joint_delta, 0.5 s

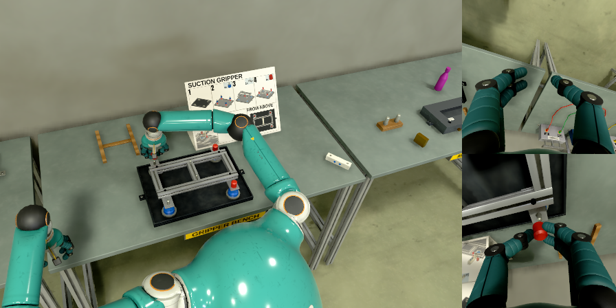R joints 132 40 -93 69 97 -82 -7, 650 -60 121, 27 -9 -96, 44 89 5, 11, tips 0 -15 144, 12 13 146, -12 14 146. L joints 101 119 -52 117 -65 96 119, 381 417 198, 14 0 -99, 0 100 0, 38, tips 0 28 145, 12 -27 147, -12 -27 147. Torso joints 387. Base. Camera -344 413 1242, 52 -46 -72, -61 -79 6

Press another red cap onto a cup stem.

R469516512515499535504489t500528485i500474486m500474486 L500499500500500501501500t500500500i500500500m500500500 B500500500
